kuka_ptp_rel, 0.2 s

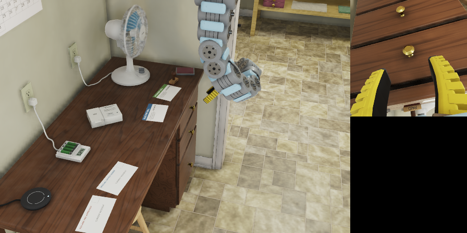R joints 92 -1 19 25 76 -30 -85, 186 -339 130, 63 0 -77, 0 100 0, 60. Torso joints 388. Base. Camera -142 1401 1262, 23 -78 -58, -96 -28 0

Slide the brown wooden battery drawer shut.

END
